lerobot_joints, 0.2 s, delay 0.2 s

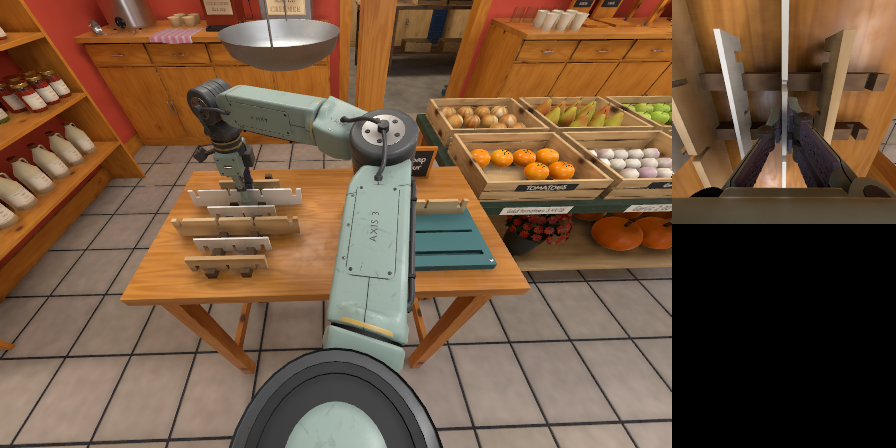R joints 17 107 -93 84 -73 89 -26, 747 244 44, 0 0 -100, 100 3 0, 5. Torso joints 619. Base. Head 0 48. Camera 235 0 496, 67 0 -74, 0 -100 0
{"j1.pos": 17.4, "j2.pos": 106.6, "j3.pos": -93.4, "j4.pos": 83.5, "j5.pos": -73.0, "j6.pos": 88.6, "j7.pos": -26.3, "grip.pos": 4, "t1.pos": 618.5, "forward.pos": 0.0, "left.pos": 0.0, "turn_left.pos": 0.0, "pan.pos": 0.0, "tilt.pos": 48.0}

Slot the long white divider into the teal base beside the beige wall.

{"j1.pos": 18.9, "j2.pos": 110.0, "j3.pos": -90.2, "j4.pos": 82.7, "j5.pos": -70.1, "j6.pos": 92.2, "j7.pos": -27.5, "grip.pos": 0, "t1.pos": 618.6, "forward.pos": -0.1, "left.pos": -0.1, "turn_left.pos": 0.0, "pan.pos": 0.1, "tilt.pos": 48.0}
